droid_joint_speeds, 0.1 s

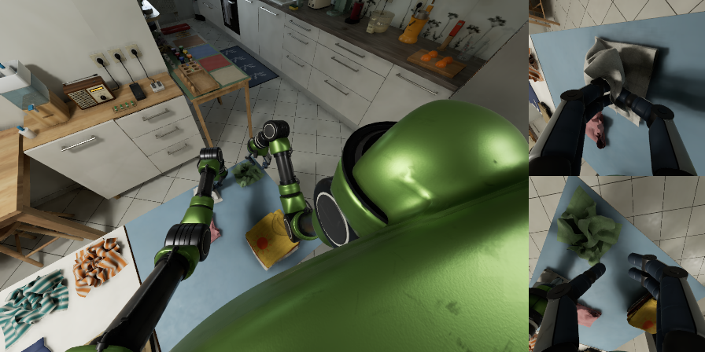R joints 19 8 118 35 -101 134, 502 -299 977, 0 0 -100, -74 -67 0, 31, tips 0 -25 146, 12 24 147, -12 23 147. L joints -35 38 51 5 -87 120, 582 -54 860, 4 57 -82, -7 -82 -57, 0, tips 0 6 143, 12 -7 145, -12 -7 145. Torso joints 658. Base. Camera 91 -42 1649, 43 -30 -85, -58 -82 0

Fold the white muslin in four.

[0.00, 0.00, 0.00, 0.00, 0.00, 0.00, 0.75, 0.000, 0.000, 0.000, 0.000, 0.000, 0.000, 0.000, 0.000, 0.000, 0.07, -0.12, 0.32, 0.13, -0.13, -0.06, 1.00, 0.000, 0.000, 0.000, 0.000, 0.000, 0.000, 0.000, 0.000, 0.000, 0.000, 0.000, 0.000, 0.00]
